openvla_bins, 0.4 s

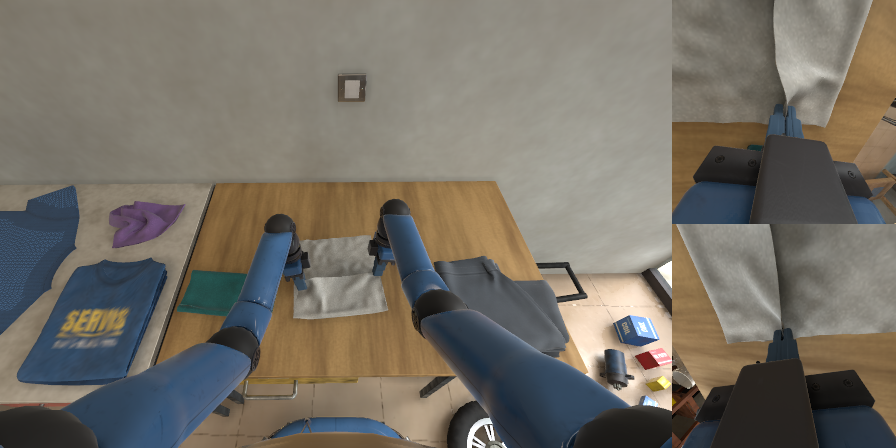R 130 145 933, -12 78 61, -11 -62 78, 2. L -103 182 904, 17 76 62, 8 62 -78, 5. Base. Head 0 52. Camera 1656, 0 -62 -79

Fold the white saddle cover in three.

128 127 133 126 128 126 1 128 127 133 124 128 128 4 128 128 128 128 128
